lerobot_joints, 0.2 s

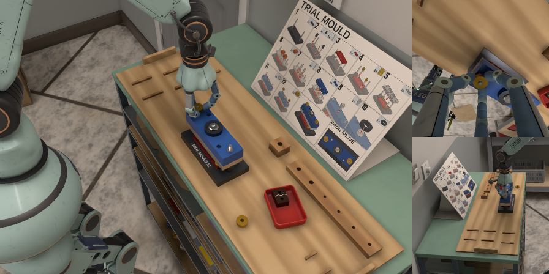R joints 38 16 113 8 45 62, 332 -266 121, 0 0 -100, -26 -97 0, 21, tips 0 -19 146, 18 7 146, -13 12 146. Torso joints 267. Base. Camera -224 -749 848, 51 42 -75, 62 -79 -2
{"j1.pos": 38.1, "j2.pos": 15.8, "j3.pos": 113.2, "j4.pos": 7.6, "j5.pos": 44.6, "j6.pos": 61.9, "grip.pos": 15, "thumb_x.pos": 0.0, "thumb_y.pos": -18.6, "thumb_z.pos": 146.4, "index_x.pos": 17.8, "index_y.pos": 6.8, "index_z.pos": 146.2, "middle_x.pos": -12.8, "middle_y.pos": 12.1, "middle_z.pos": 146.3, "t1.pos": 266.7, "forward.pos": 0.0, "left.pos": 0.0, "turn_left.pos": 0.0}

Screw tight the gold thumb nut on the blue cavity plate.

{"j1.pos": 38.0, "j2.pos": 15.7, "j3.pos": 113.2, "j4.pos": 7.5, "j5.pos": 44.7, "j6.pos": 88.1, "grip.pos": 4, "thumb_x.pos": 0.0, "thumb_y.pos": -4.4, "thumb_z.pos": 139.8, "index_x.pos": -2.7, "index_y.pos": 0.8, "index_z.pos": 136.2, "middle_x.pos": 0.3, "middle_y.pos": -5.8, "middle_z.pos": 135.4, "t1.pos": 266.8, "forward.pos": 0.0, "left.pos": 0.2, "turn_left.pos": 0.0}
